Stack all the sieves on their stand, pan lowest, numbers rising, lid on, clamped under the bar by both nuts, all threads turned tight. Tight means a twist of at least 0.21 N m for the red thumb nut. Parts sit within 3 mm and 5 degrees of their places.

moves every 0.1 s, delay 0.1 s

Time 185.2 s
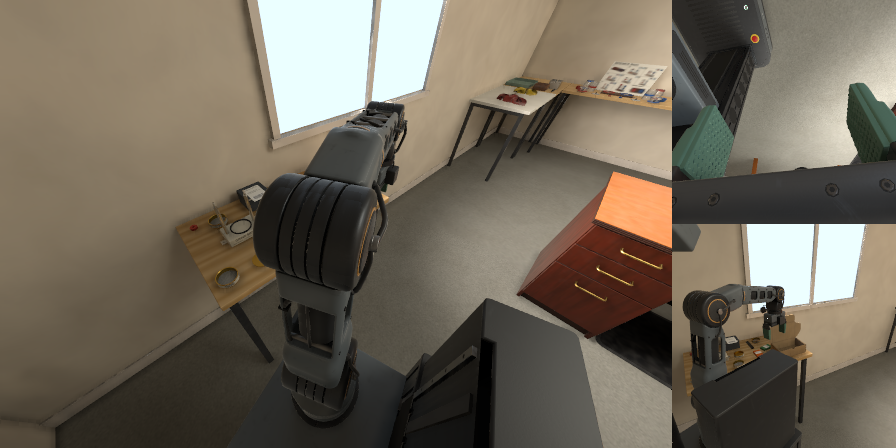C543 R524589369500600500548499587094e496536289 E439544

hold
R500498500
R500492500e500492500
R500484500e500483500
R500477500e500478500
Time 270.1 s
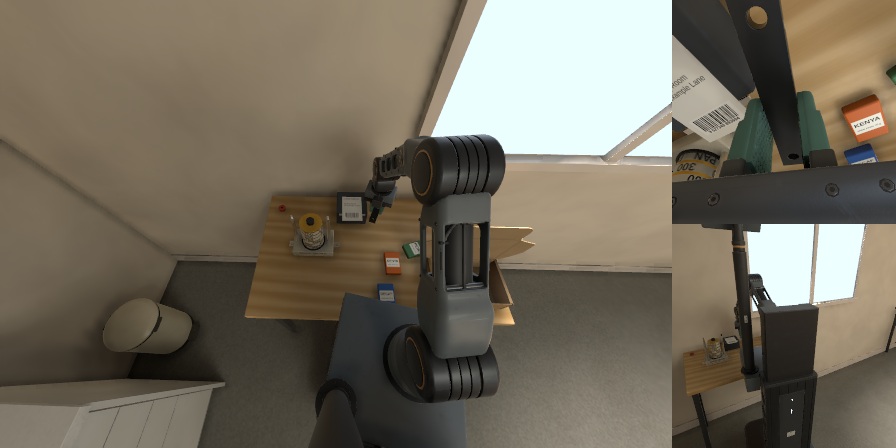C557 R534662373501600500590499457023e541556310 E513558

R474479498500518501500
R474481497500518501500
R474481496500517500500
R474482496500517500500
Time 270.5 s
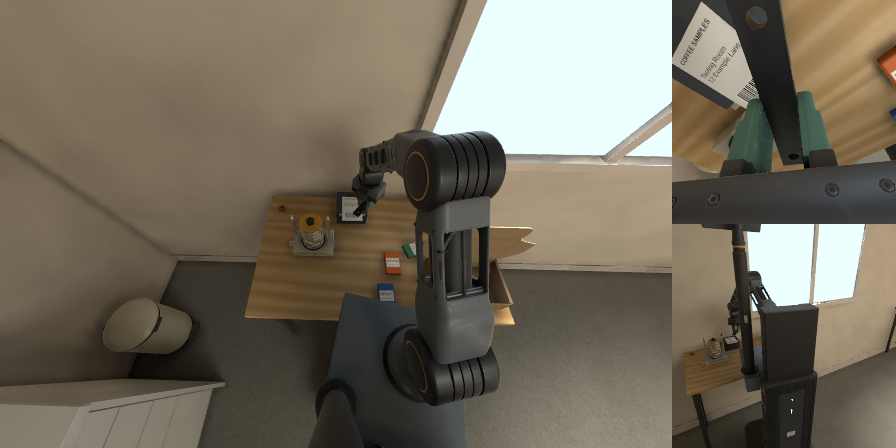C557 R522654371500600500575500434023e536552305 E513558

R474483495500518500500
R474484494500518500500
R474484493500518500500
R473485493500518500500
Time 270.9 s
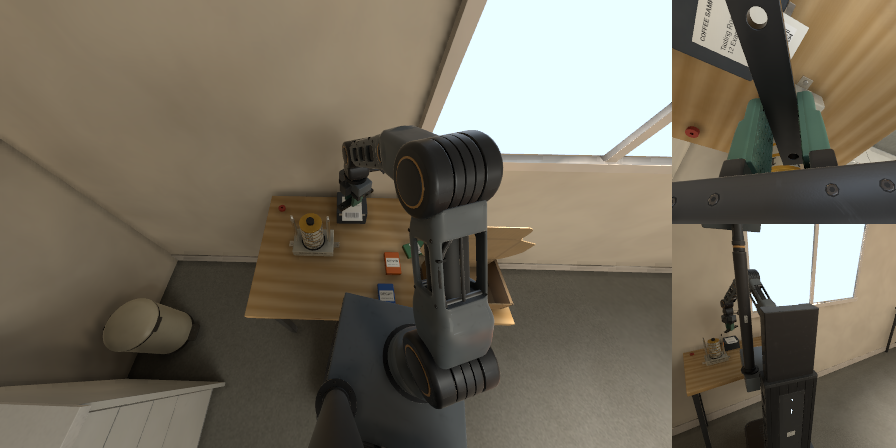C557 R511646369500600500555500416023e532549301 E513558

R472486491500518500500
R471486490500517500500
R470487488500517500500
R469488487500518500500
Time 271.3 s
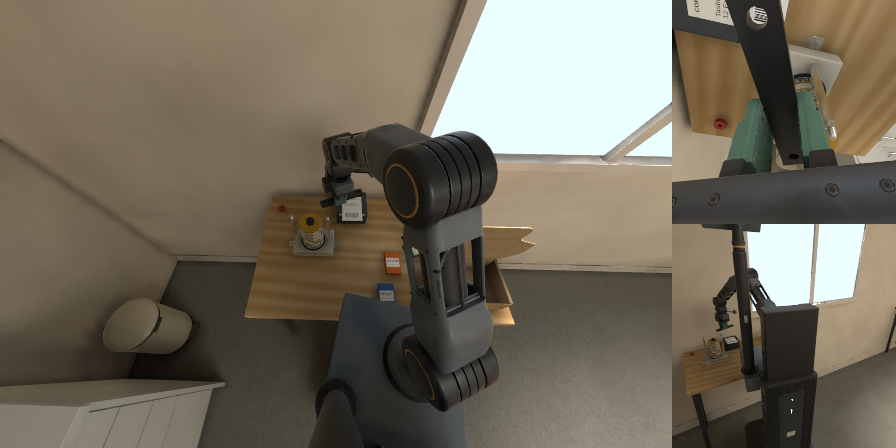C557 R498640364500600500531500405023e528548297 E513558

R467489484500518500500
R464492481500517500500
R463499478500516500500
R465506478500514500500
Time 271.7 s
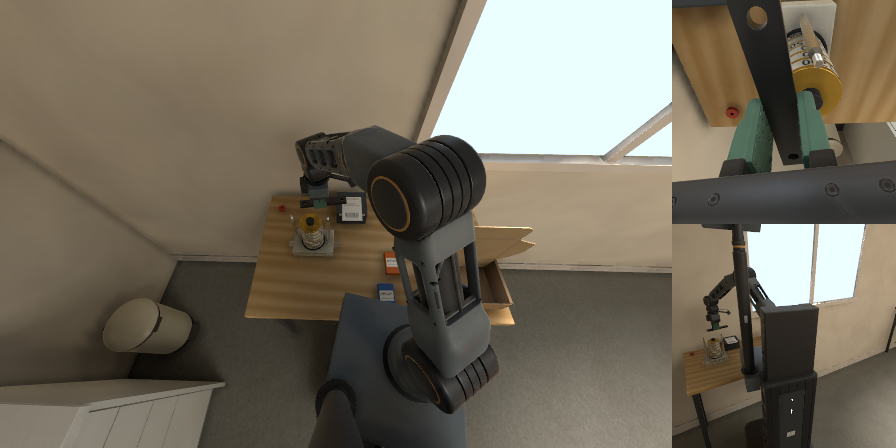C557 R482637356500600500505500400023e522547293 E513558

R476513484500509501500
R488516491500504501500
R496511497
hold
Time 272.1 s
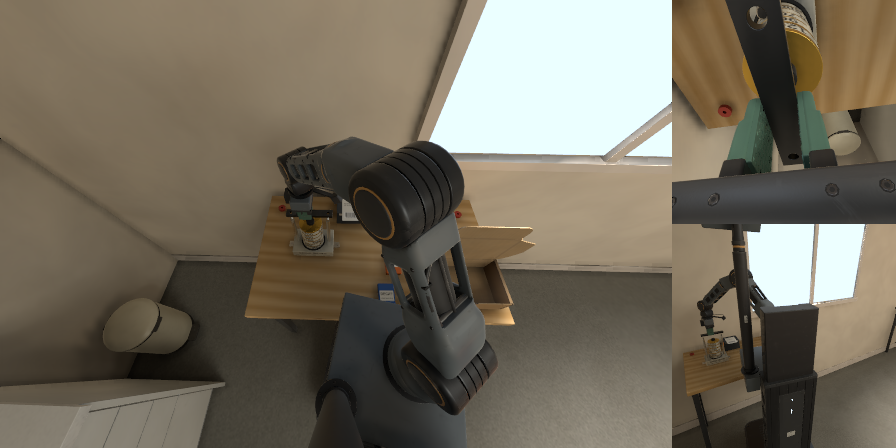C557 R475643351500600500497500400023e518548293 E513558

hold
hold
hold
R500500500
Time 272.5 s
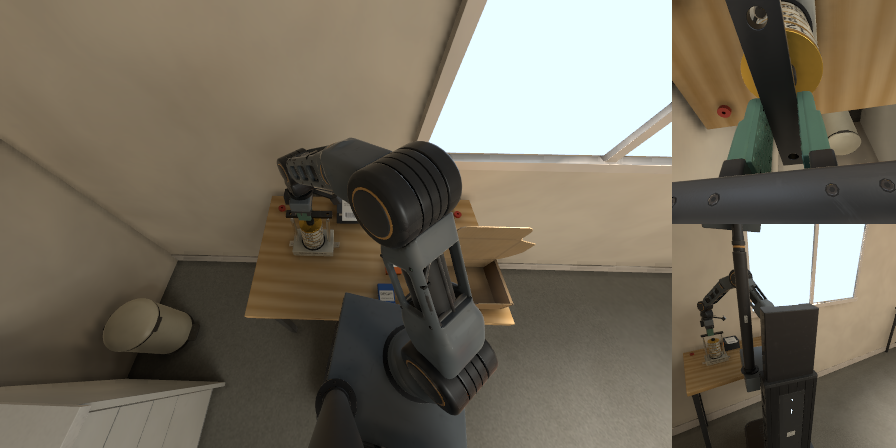C557 R475643352500600500497500400023e518548293 E513558

R500502500
R500504500
R501505500
R501506500
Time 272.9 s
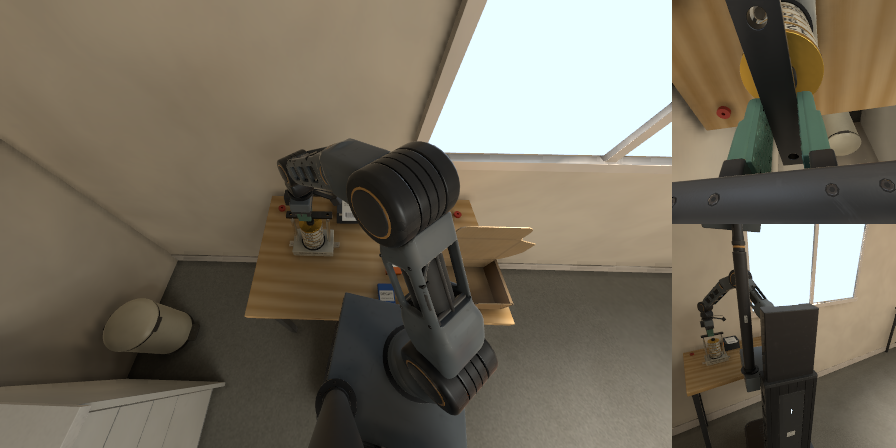C557 R475645352500600500497500400023e518549293 E513558

R500505500
R500505500
R500505500
R500505500
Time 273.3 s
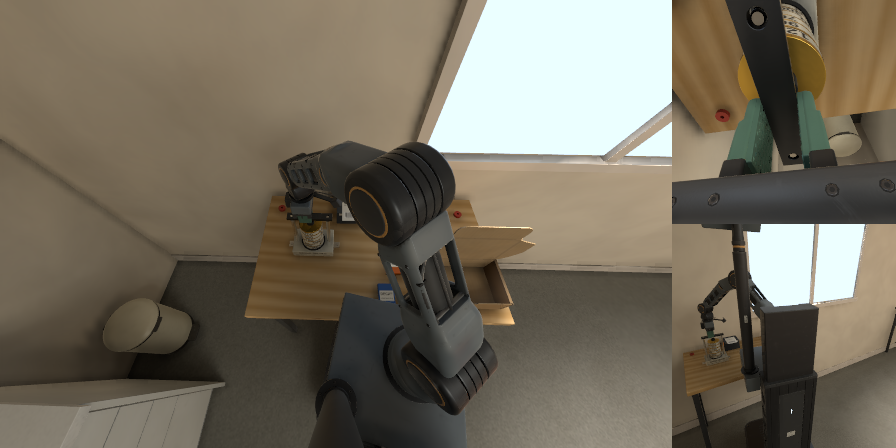C557 R475647352500600500497500400023e517550294 E513558

R500505500
R500505500
R500505500
R500505500
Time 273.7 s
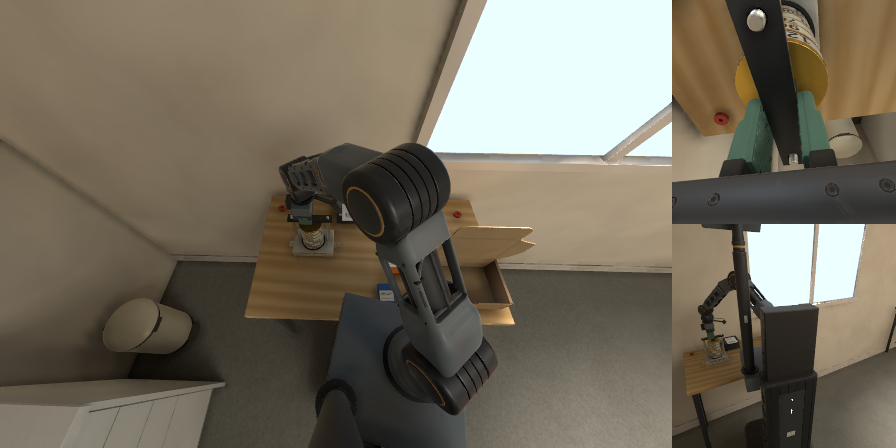C557 R475650352500600500497500400023e517551295 E513558

hold
hold
R500500500
hold
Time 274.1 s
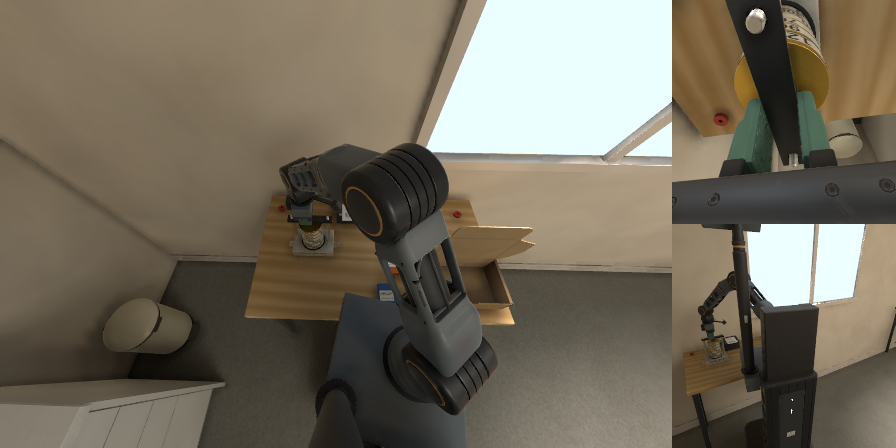C557 R475650352500600500497500400023e516551295 E513558

hold
hold
R500500500500500500515
hold
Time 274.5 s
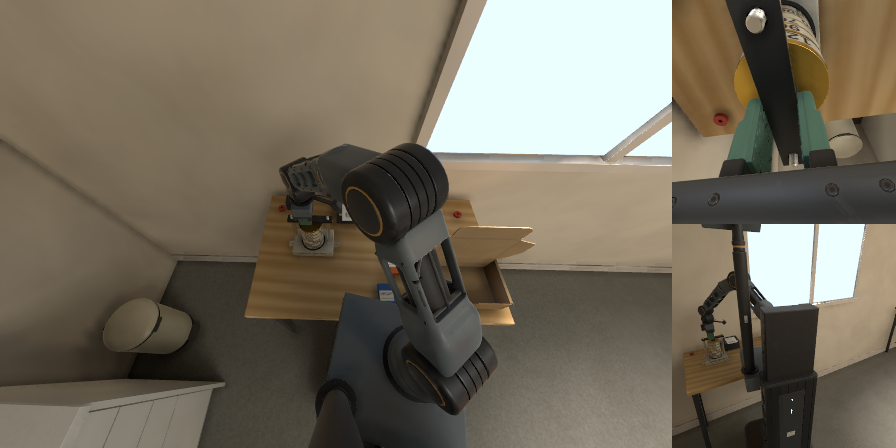C557 R475650352500600500497500400024e516551295 E513558

hold
hold
hold
hold
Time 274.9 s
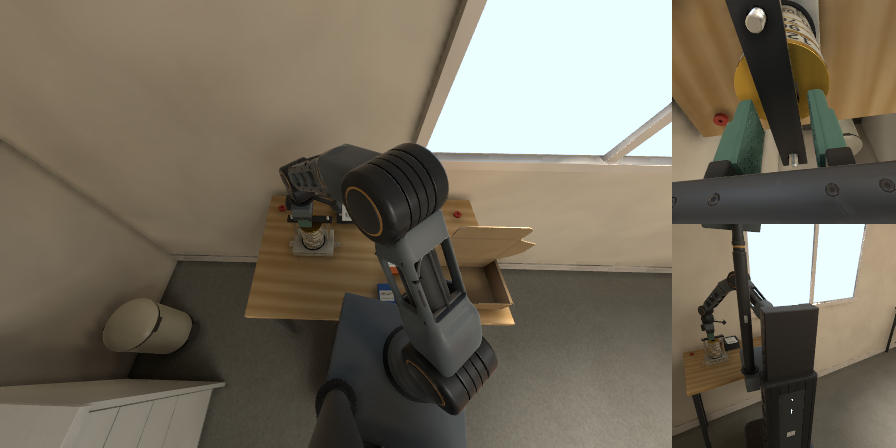C557 R475650352500600500497500400038e516551295 E513558

hold
hold
R504491500500499500500
R510481501500498499514
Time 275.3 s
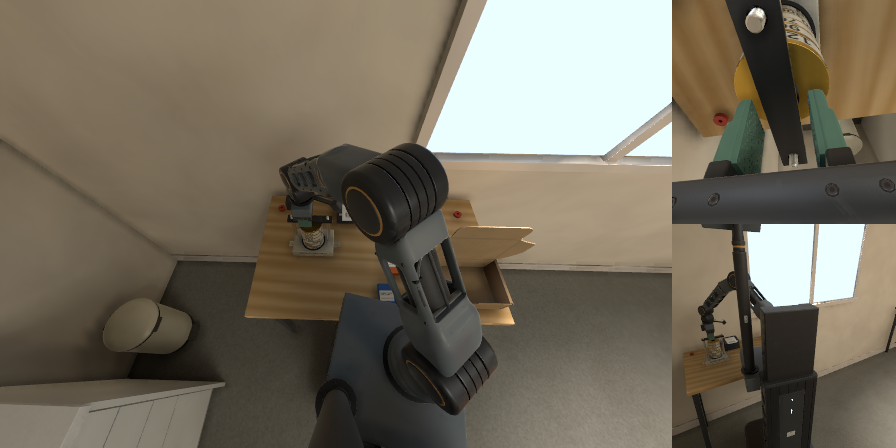C557 R476647352500600501498500400038e517550295 E513558

R523476505500494500500
R536477508499490500500
R545482510499487500500
R549489510500485500500
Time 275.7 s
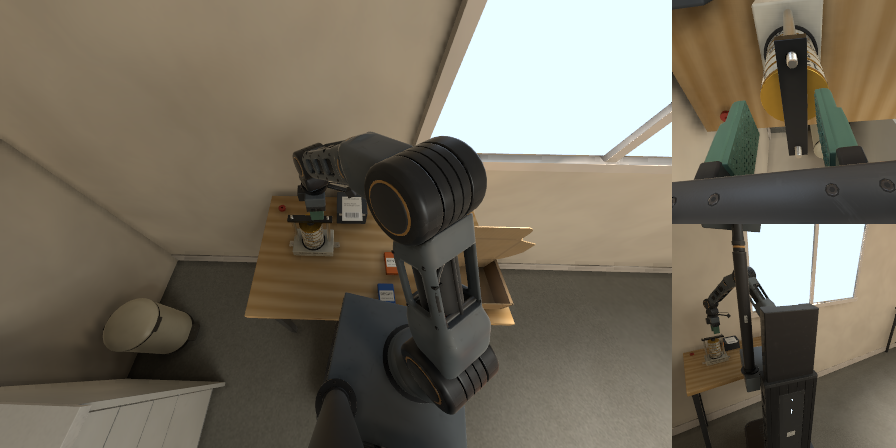C557 R490639355500600500511500401052e525545292 E513558

R550495511500483500500
R549499511500482500500
R547501510500482499500
R545502509500483499500
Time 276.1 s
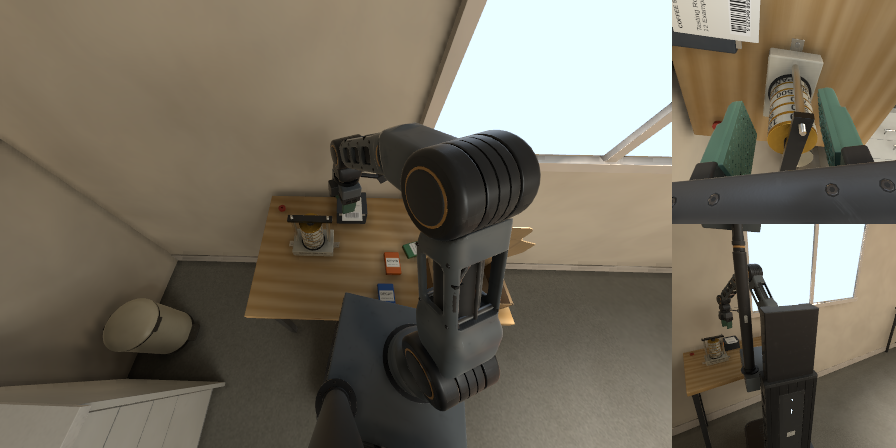C557 R511638359500600500536500407052e534542291 E513558

R542503509500483500500
R541505509500482500500
R539506509500482500500
R538506509500482500500
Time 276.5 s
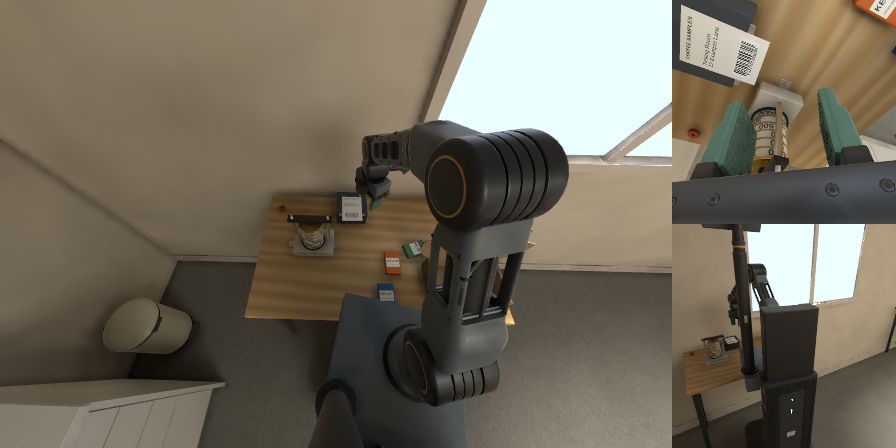C557 R531640364499600500562500422052e541543294 E513558

R538506509500482499500
R538507508501482499500
R537507508501482500500
R536508508500482500500
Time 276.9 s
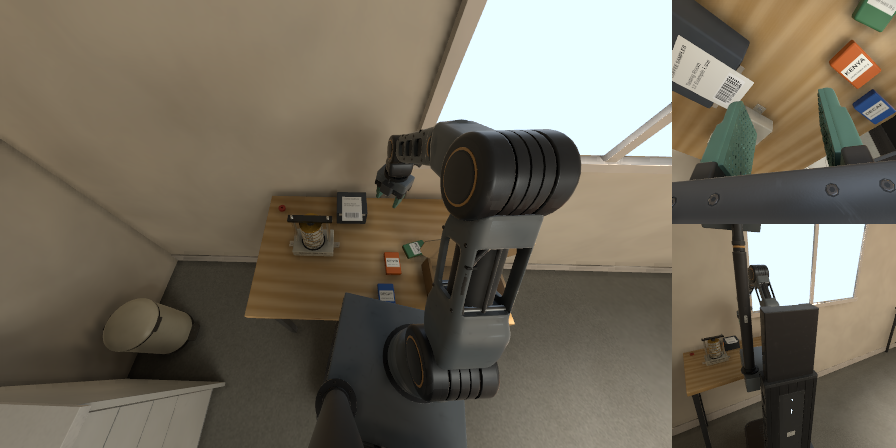C557 R546643367500600500579500439052e547545297 E513558

R536509508500482500500
R536509508500482500500
R536509508500482500500
R536510508500482499500
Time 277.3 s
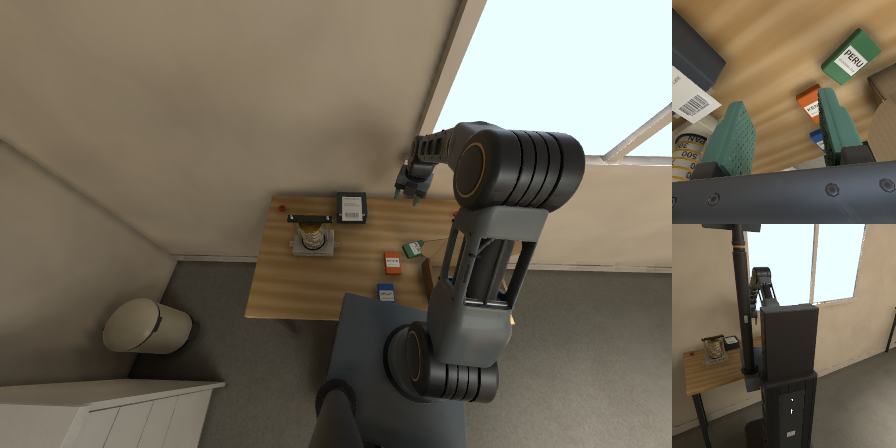C557 R562647370499600500593500463052e553548302 E513558

R536510508500482499500
R536511508500482500500
R536512508500482500500
R537513508501483500500
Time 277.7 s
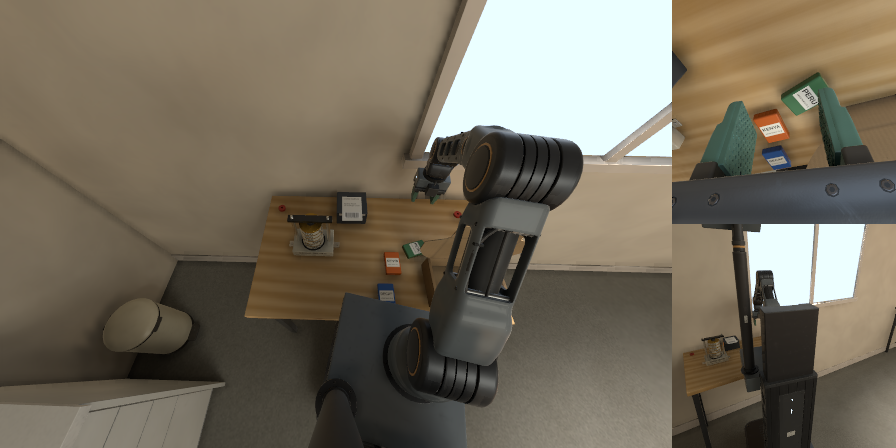C557 R578652374500600499599500489052e560554306 E513558

R538514508501483500500
R538515508500482500500
R539517509500482500500
R540518509500482500500
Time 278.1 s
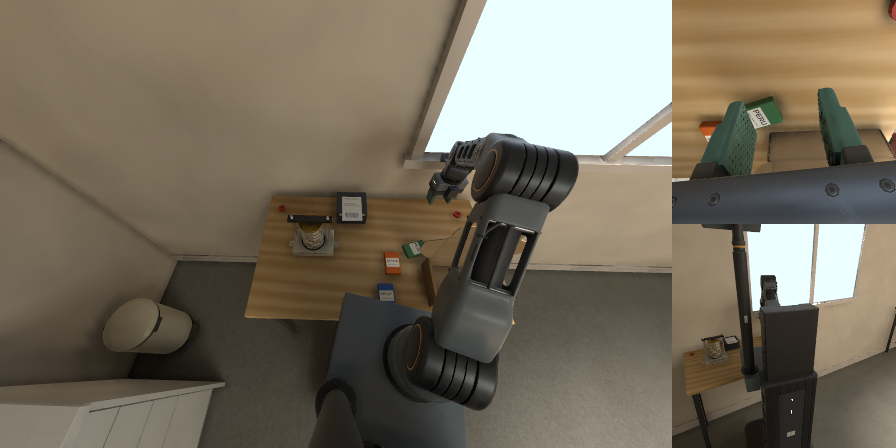C557 R595658378499600500599501516052e569562311 E513558

R541520509500483499500
R542523510501483499500
R542527510501483500500
R541531509500484500500
